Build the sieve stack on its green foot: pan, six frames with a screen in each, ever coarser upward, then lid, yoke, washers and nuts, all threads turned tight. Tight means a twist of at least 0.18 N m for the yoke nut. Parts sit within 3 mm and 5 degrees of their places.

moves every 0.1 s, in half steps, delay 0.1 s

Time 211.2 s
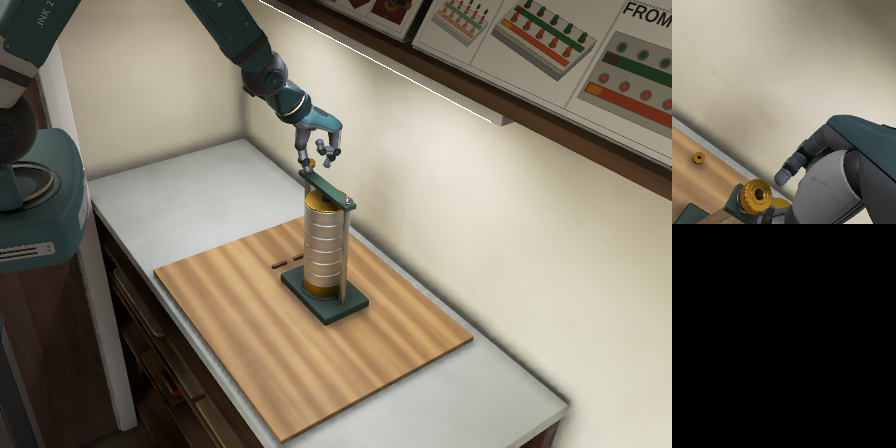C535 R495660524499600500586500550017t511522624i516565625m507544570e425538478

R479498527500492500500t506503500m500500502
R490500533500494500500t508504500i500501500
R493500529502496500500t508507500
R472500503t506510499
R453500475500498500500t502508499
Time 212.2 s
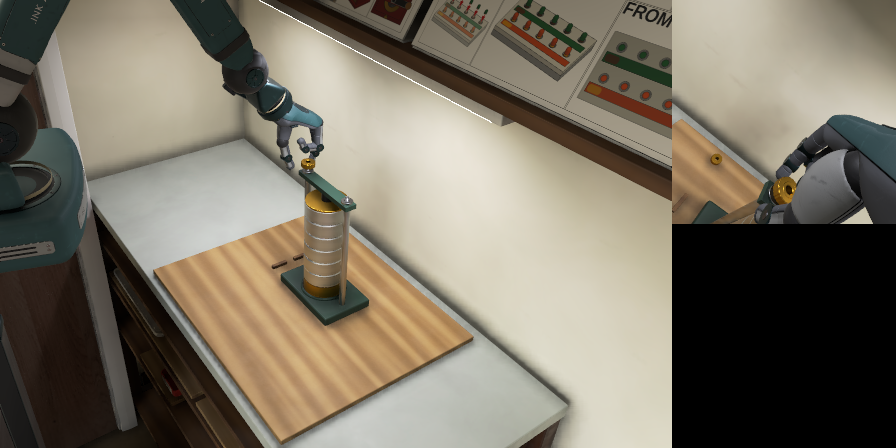C535 R488660524500600500585500553018t516525624i516572626m507543574e422536477

R508498467500506500500i499495499
R528500497i500494499
R549502524
R532502530498498502500i500499500
R497500523500496502500i500501500
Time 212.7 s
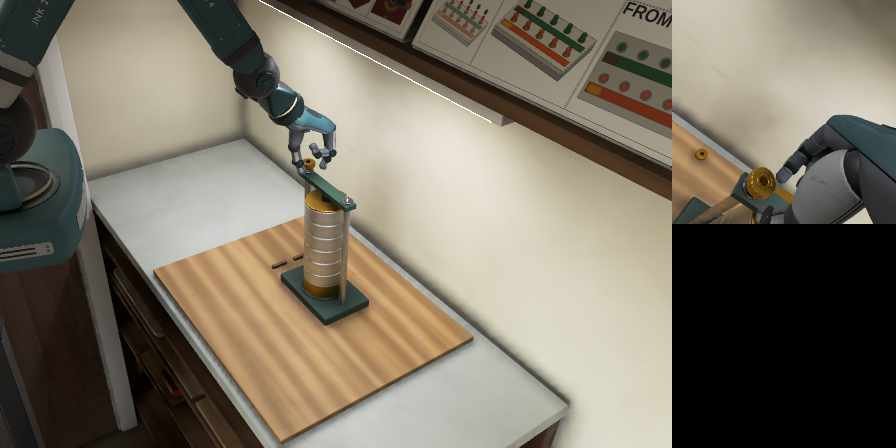C535 R495660523500600500587500550017t514523624i515568625m507543574e425538478

R478496521502494498500
R479498527500492498500t505503500
R490500533500494500500t507505500
R494500531500496500500t507508499
R472500503502496500500t505510499
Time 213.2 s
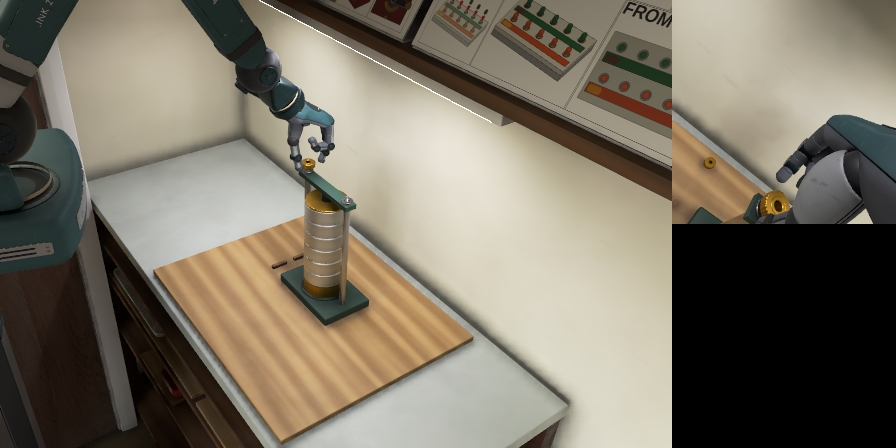C535 R492660529500600500584501555023t515518625i515569625m507543574e424539480

R453500475t502509499
R470498469500502500500t499501500
R503498477500506500500t498498500
R522502479500506500500
R522502469500508500500
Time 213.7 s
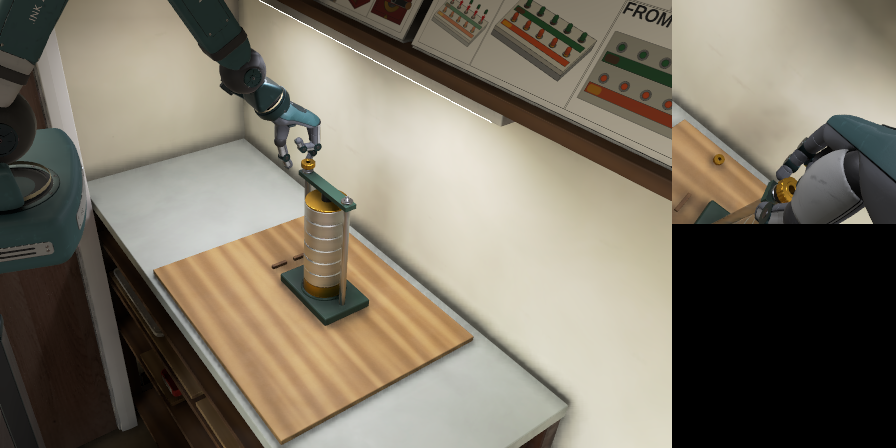C535 R487660525500600500584500554016t516526624i516571625m507543574e421536478

R512500462500508502500t499499500
R508500469500506502500i500495500
R528500499i500494500
R549500526
R532502528500498500500i500499500
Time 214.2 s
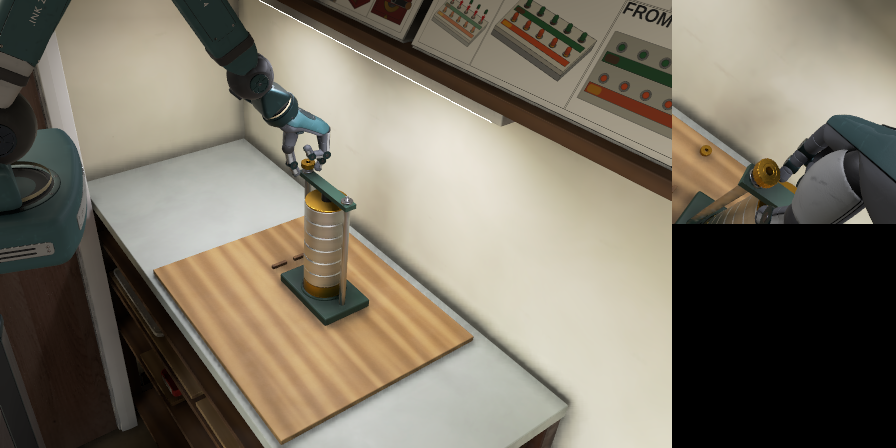C535 R491660520500600500587500550016t515525624i515569626m507543574e423537476

R496500521500496500500i500501500
R478498521500494498500
R479500529500492498500t505503501
R488500534500494500500t507505500
R495500529500496500500t508508500
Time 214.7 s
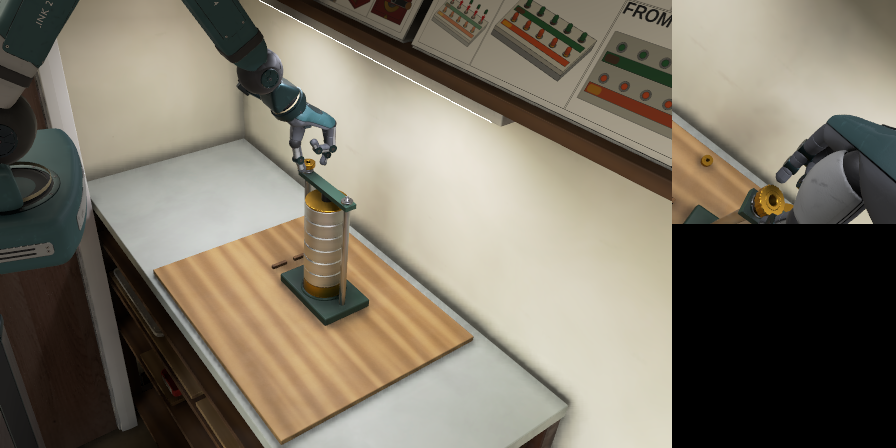C535 R492660527500600500584500554024t511517625i515569626m507543574e424539480

R496498497502500500500t506511499
R492500467502506500500t502509499
R494498466
R498498484500502500500t497504499
Rt497502499
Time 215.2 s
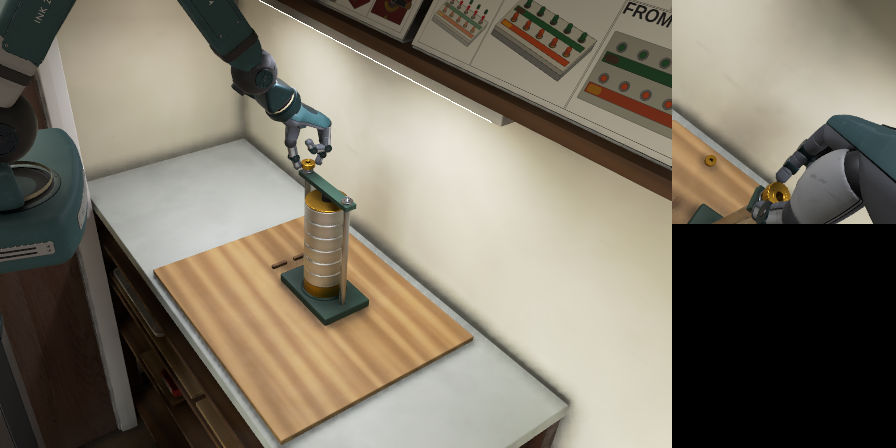C535 R490660525500600500585500553014t519527624i515569626m507543574e423537478

Rt496501499
R498500500t496500500
R480502504500496500500
R465504508500492500500t497500500
R478502503500496498500t499498500
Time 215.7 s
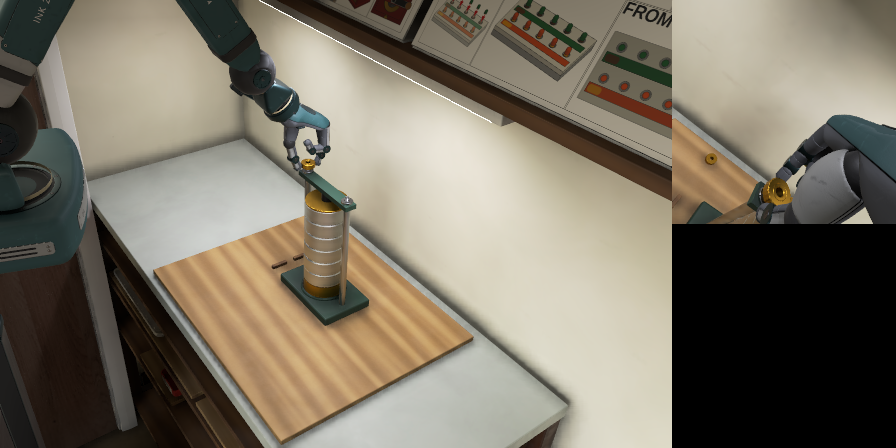C535 R488660525500600500584500554015t515527624i515571626m507543574e421537478

R503502492500502500500t500497500
R518500480500506500500
R519500472500508500500i500496499
R512500466500508500500i500495499
R510500469500506500500i500493498
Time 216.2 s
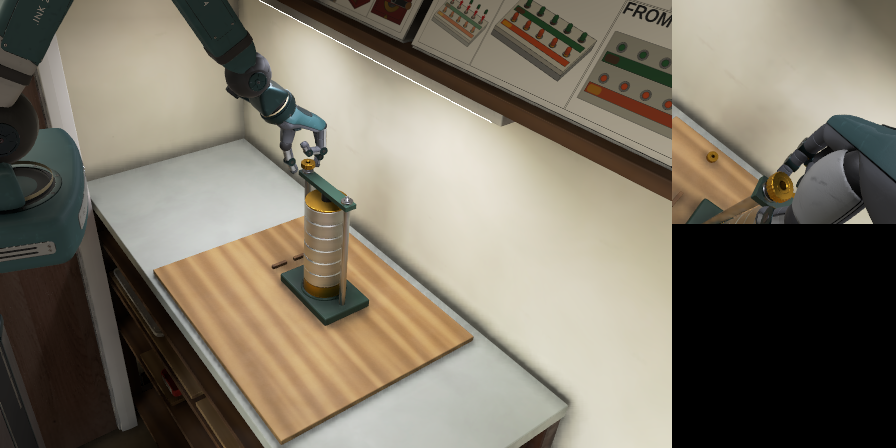C535 R489661522500600500586499552019t515524624i515573626m507543574e422536477

R530500496
R549500524
R530500531500498502500i500501501
R496500521500496500500i500502501
R480498520500494498500t503502500i500502501
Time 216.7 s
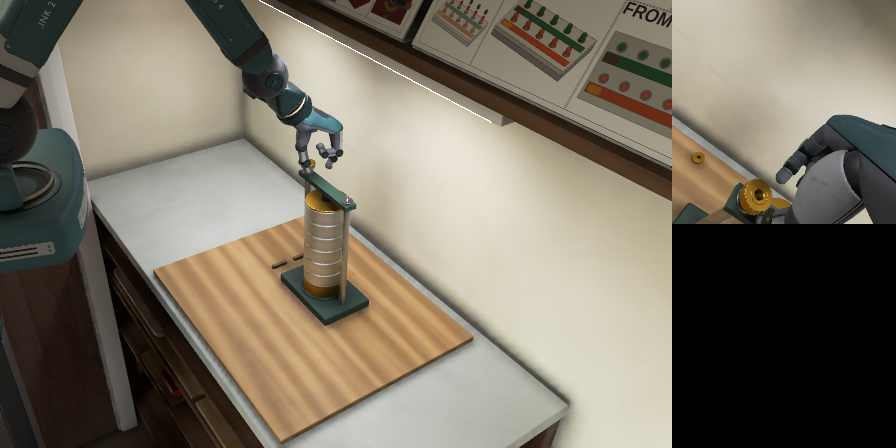C535 R496661524500600500586500551019t511522624i515568625m507543574e425539478

R479500527500492500500t506503500
R488500534500494500500t508505500
R494500531500496500500t509508500
R474500505t506511499
R453500475t502509499
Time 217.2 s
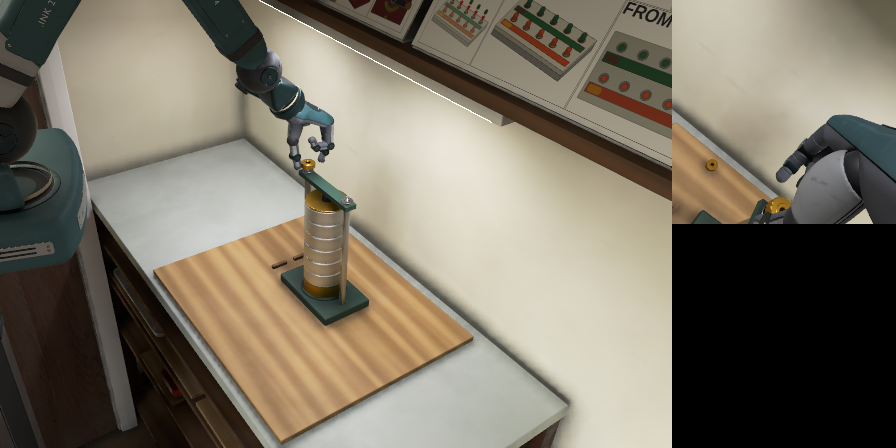C535 R491661530500600499583500556019t518522625i515569625m507543574e423538480

R468498470t499502500
R503498475500504500500t497498500
R522502479500508500500
R523502471500508500500
R512500464500508500500t499499500i499496499
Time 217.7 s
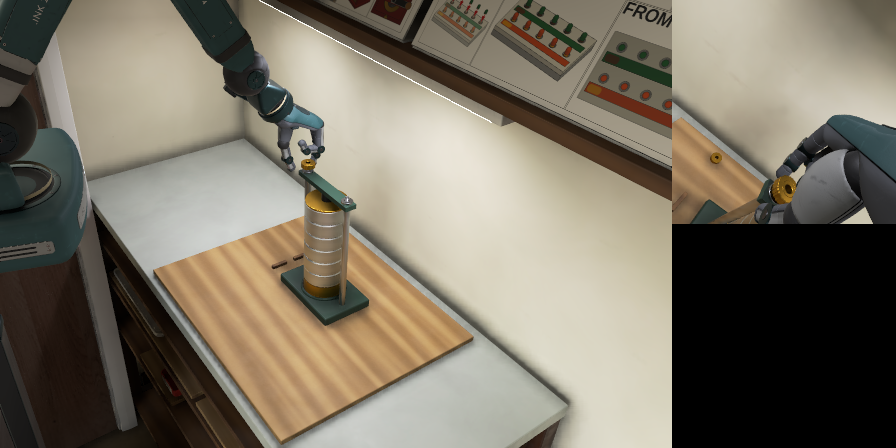C535 R489661524500600500585500553017t516525624i515572626m507543574e422537477

R508498469500506500500t499499500
R528500499i500495499
R549500526i500498500
R532502528500498500500i501500500
R496500521500496500500i500501500
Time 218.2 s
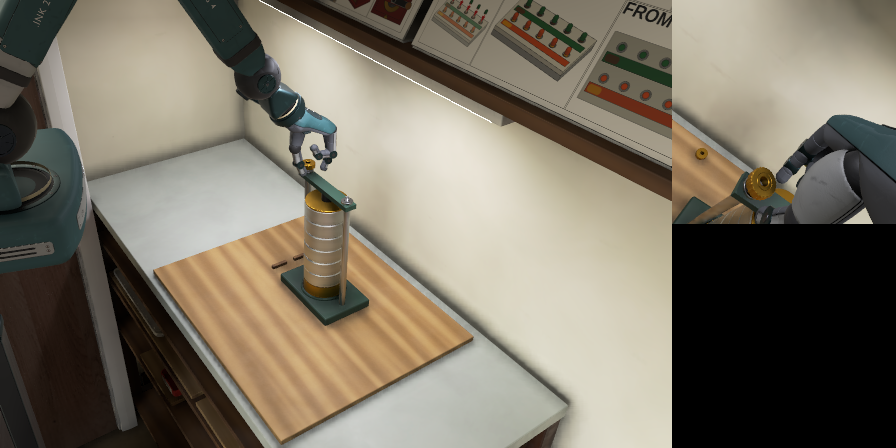C535 R496661523500600500586500550018t514523624i515568625m507543574e426539478

R478498521500494500500i500501500
R479500529500494500500t505503500
R488500534500494500500t508505500
R491500529500494500500t509508500
R472500505t507511499
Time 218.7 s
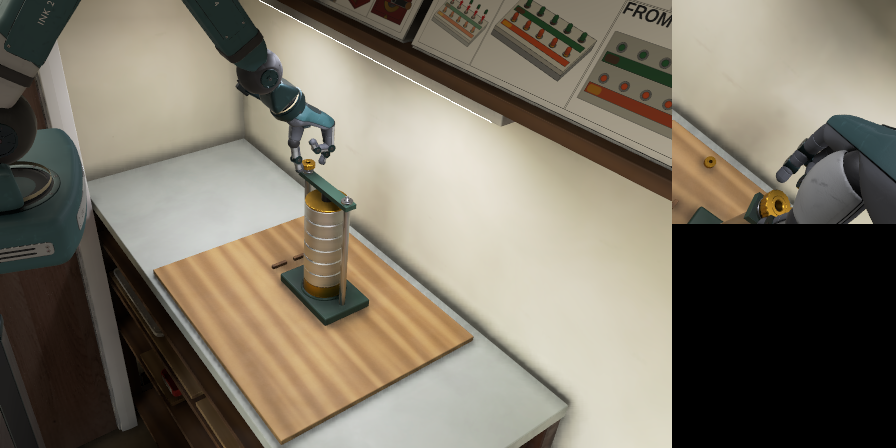C535 R492661529500600499583501555024t515517625i515569625m507543574e424539480

R455500475t503509499
R470498469502502498500t499502500
R503498477500506500500t497498500
R522502479500508502500
R521502471500508500500t498498500
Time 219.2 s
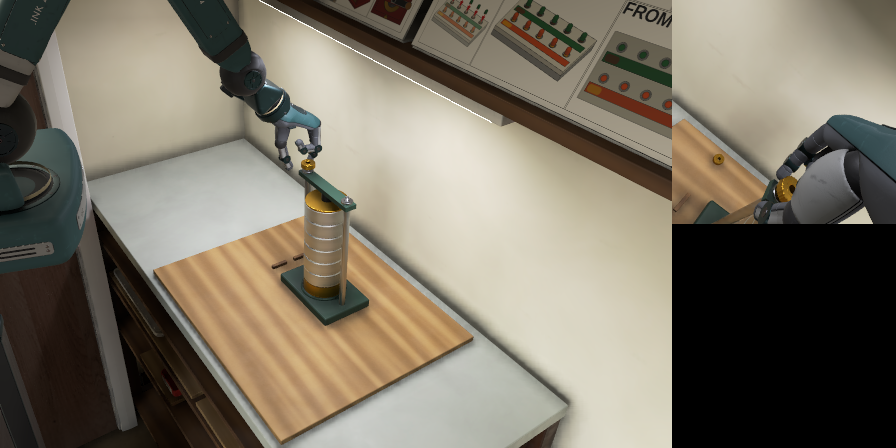C535 R487661525500600500584500554017t517526624i516572626m507543574e422537478

R512500464500506500500i500496500
R508498469500506500500t499499500
R528500499i500495499
R549500526
R530502529498496500500i499500500
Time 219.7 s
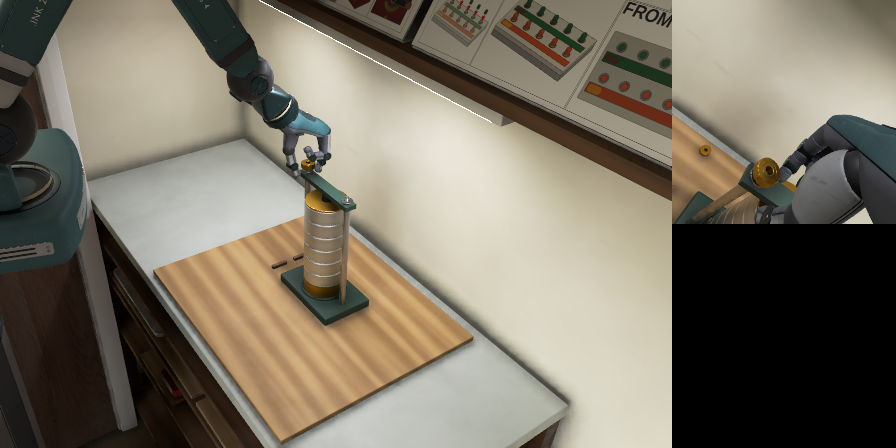C535 R493661521500600500587500550016t515524624i515568625m507543574e425538478

R496500521500494500500i500502500
R480498520500494500500t502503500
R479500529500494500500t505503500i500501500
R488500534502494500500t507505500
R491500529502494500500t509508500
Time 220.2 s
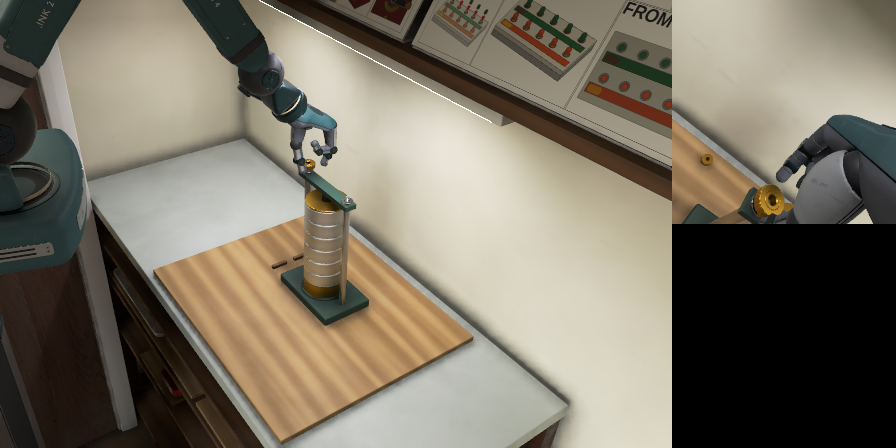C535 R492661527500600499584501554024t511517625i515570625m507543574e424539480

R474500503t506511499
R455500475t503510499
R470498469500502500500t499502499
R503498477500504500500t497498500
R522502479500506500500
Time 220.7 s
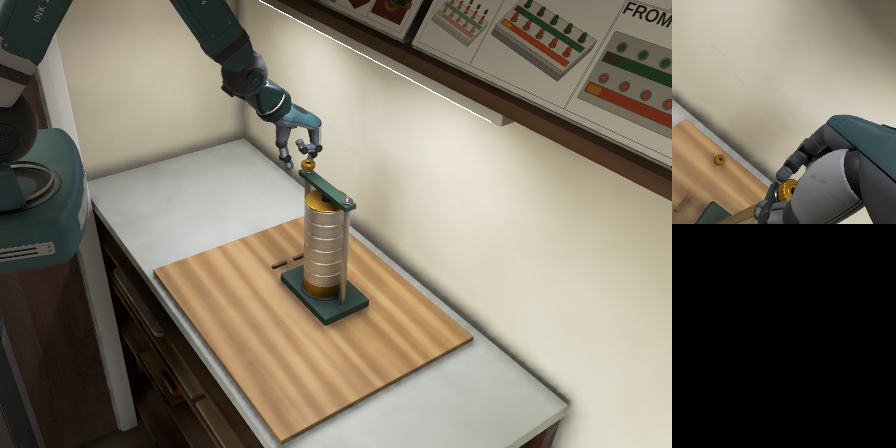C535 R486661526500600500583500555015t518528624i515572626m507543574e422537478

R521502471500508500500i500496500
R510500465500508500500t499498500
R503498471500506500500i500495499
R507500505500500500500i500495499
R510500535500494500500i500495499
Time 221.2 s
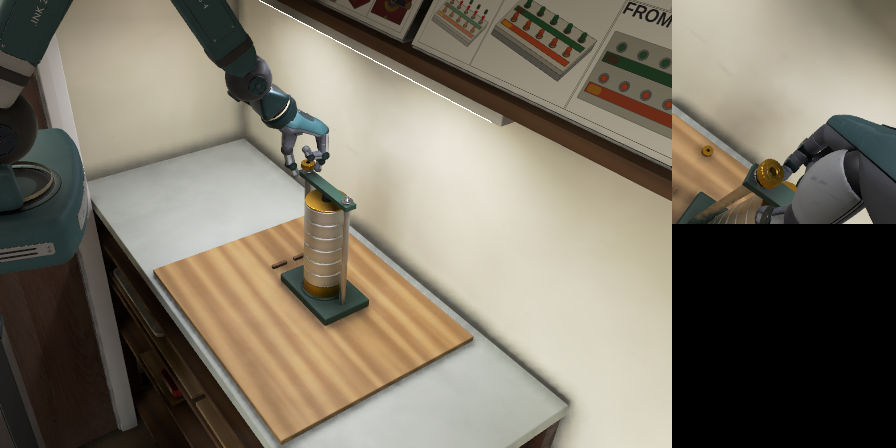C535 R490661520500600500586500550017t515524624i515570625m507543574e423537477

R508500533
Ri500499500
Ri500502500
hold
hold
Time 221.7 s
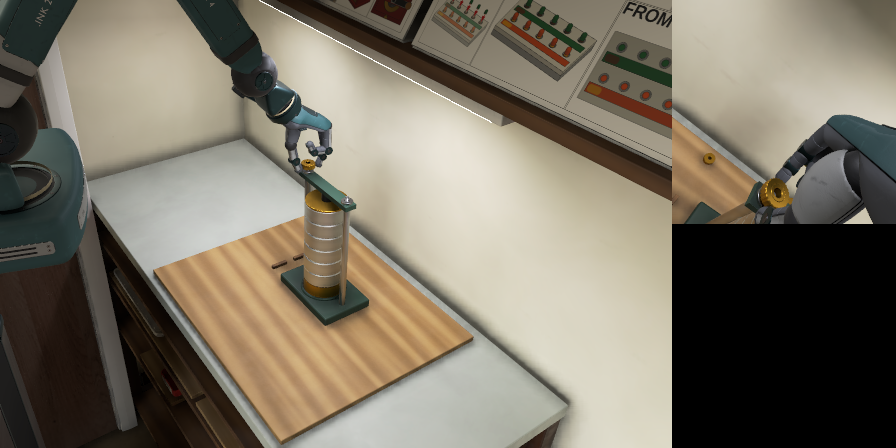C535 R491661524500600500585500553017t515524624i515568625m507543574e423538478

hold
R498502500
R498502500
hold
hold
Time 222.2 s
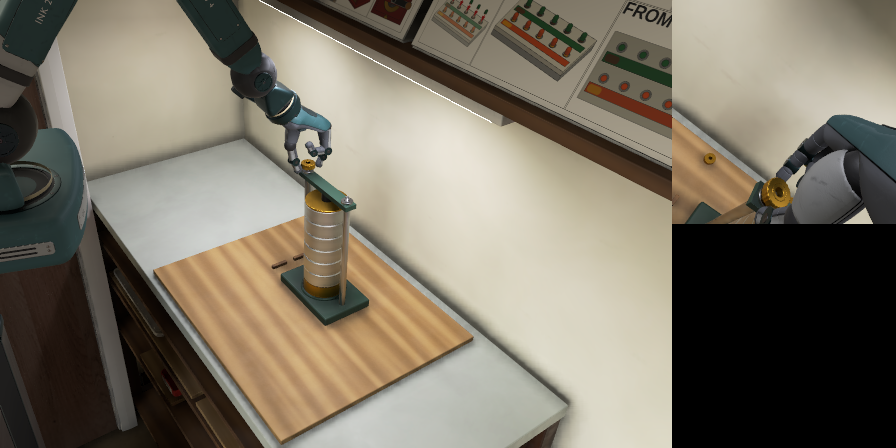C535 R491661525500600500585500553017t515524624i515569625m507543574e424538479

R476498505498496500500
R459496509498492502500
R476496503500496500500
R505498491500502500500i500498500
R520500480500506502500
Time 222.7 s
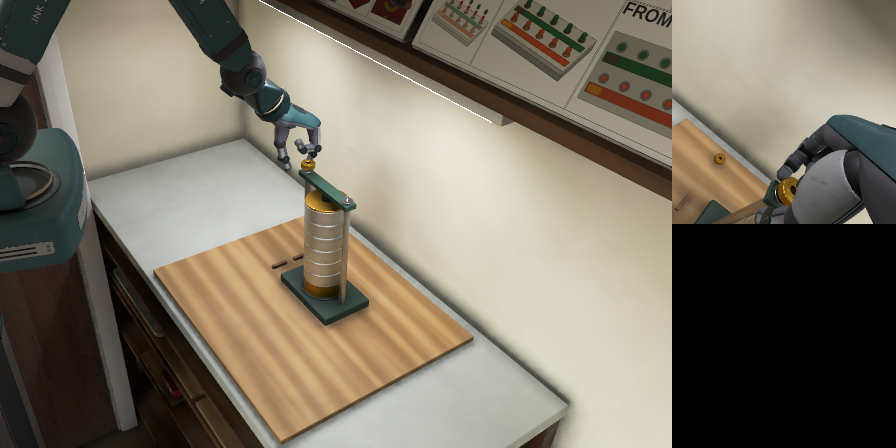C535 R486661525500600500584500555018t515524624i515571625m507543574e421537478

R520500469500508502500i500497500
R512500464500508500500
R508500469500506500500i500493499
R530500496500504500500i500492499
R549500524
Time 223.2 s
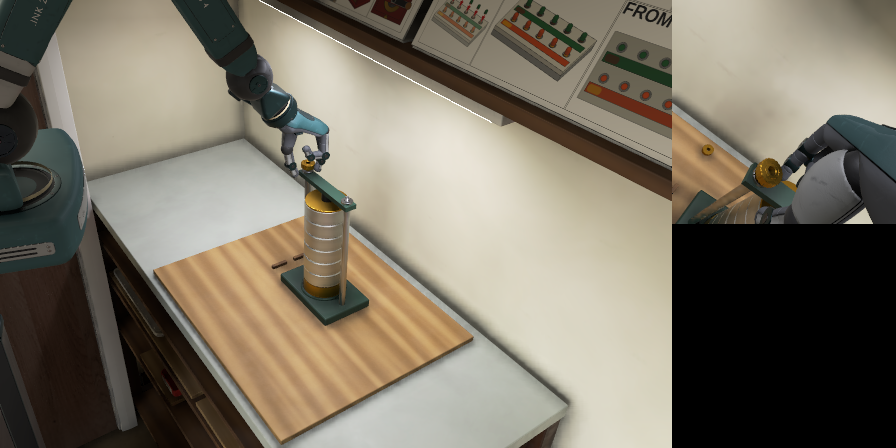C535 R491661520500600500587500550017t515524624i515568625m507543574e423537477

R532502530500498500500i500499500
R496500521500494500500i500502500
R478498521500494498500t502503500i500503500
R479498527500494500500t505504500
R490500533500494500500t507506500
